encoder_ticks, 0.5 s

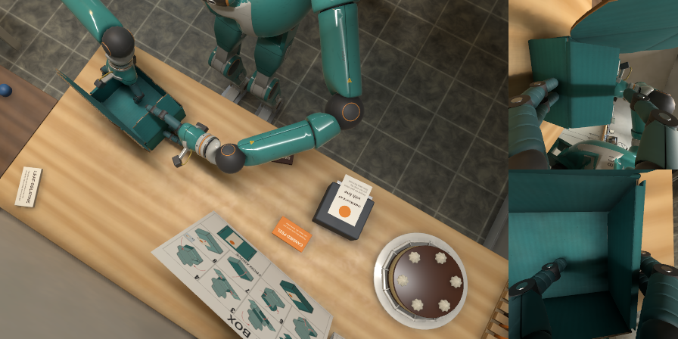R joints 76 42 -68 104 -116 96 -8, 464 -118 26, 20 -16 -97, -12 -98 14, 80, tips 0 -48 145, 12 49 146, -12 49 146. L joints 51 51 -42 88 -49 54 -77, 493 61 110, 3 -95 -30, -4 -30 95, 96, tips 0 54 146, 12 -59 147, -12 -60 146. Torso joints 481. Base. Camera 636 466 1105, -17 -13 -98, -57 82 -1
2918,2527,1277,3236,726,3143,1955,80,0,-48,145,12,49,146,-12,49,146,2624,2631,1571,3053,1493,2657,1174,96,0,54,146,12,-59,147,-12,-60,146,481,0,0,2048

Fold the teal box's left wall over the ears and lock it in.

2921,2509,1258,3216,716,3153,1957,94,0,-62,145,12,49,146,-12,49,146,2583,2602,1601,3024,1525,2669,1112,81,0,45,146,12,-51,148,-12,-51,148,480,0,0,2048
